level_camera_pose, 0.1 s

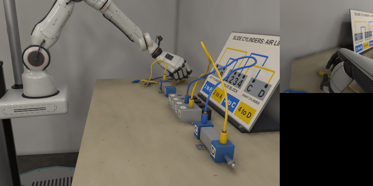R 232 304 1334, 35 84 41, 78 -3 -62, 9, tips 25 45 155, 25 89 157, 9 62 105, -14 57 94, -30 56 85. Base. Camera 332, 0 28 96, 100 0 0
R558576583535584541578497438009t500500500i500500500m500500500r500500500l500500500 B500500500

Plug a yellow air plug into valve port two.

R558577583537584540575499433009
